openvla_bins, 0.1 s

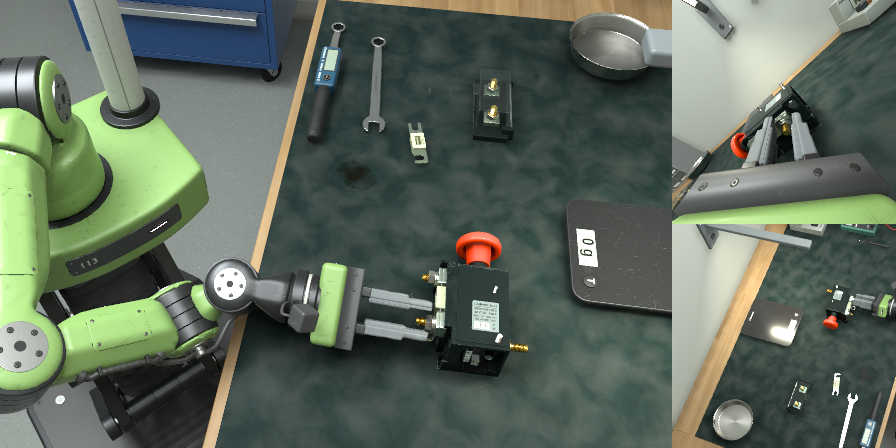R 98 113 804, 99 17 -2, -17 98 -7, 24. Camera 1672, 0 -59 -80

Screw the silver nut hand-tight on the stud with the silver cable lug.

128 128 128 123 127 129 84
